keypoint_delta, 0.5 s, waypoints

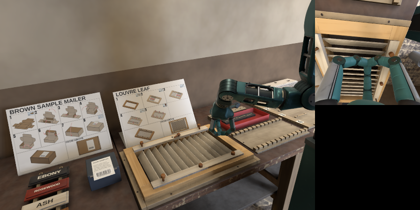R 244 470 735, 0 100 -1, -4 -1 -100, 0, tips 0 -7 136, 5 3 136, -6 4 137. Base. Camera 1369, -3 38 92, 100 8 0

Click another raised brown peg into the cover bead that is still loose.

R453502613498500502503501502t500501499i497498498m503498498 B500500500
